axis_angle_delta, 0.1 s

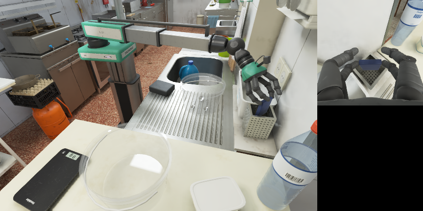R 451 1052 277, 55 59 -59, 73 -68 0, 51, tips 18 -34 146, 18 33 146, -18 37 146, -18 -36 146. Camera 1086 838 676, -74 -29 -61, -32 95 -7

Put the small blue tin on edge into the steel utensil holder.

position: 0.0 0.0 -2.2; rotation: 0.80 -0.60 0.04 0.1; gripper: 5.1; thumb: 0.0 -0.1 0.0; index: 0.0 0.1 0.0; middle: 0.0 -0.4 0.0; ring: 0.0 0.4 -0.1
